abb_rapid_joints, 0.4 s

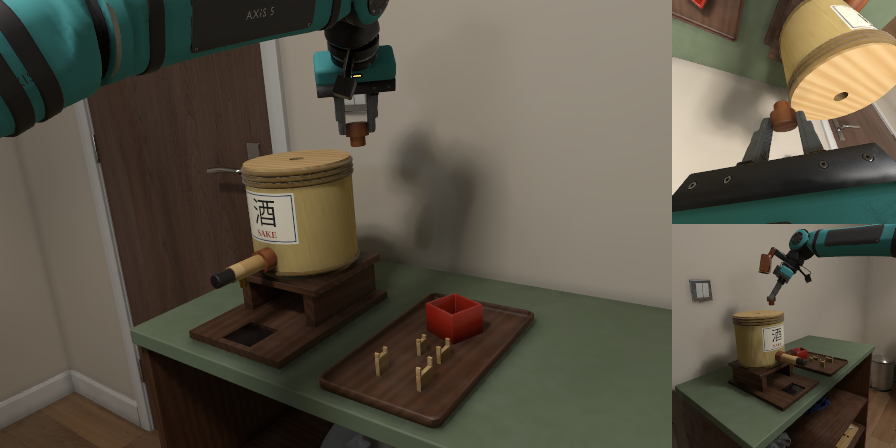R joints 22 4 79 23 70 -42, 763 -200 317, 54 17 -82, -30 95 0, 34. Camera -93 -423 412, 92 29 -27, 28 -96 -9
MoveAbsJ [22.3,3.9,78.8,22.7,70.4,-42.5], vmax, fine, tool0;
g_MoveTo 33.8;

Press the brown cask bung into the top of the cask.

MoveAbsJ [13.6,1.7,80.5,18.7,67.8,-33.8], vmax, fine, tool0;
g_MoveTo 0.3;
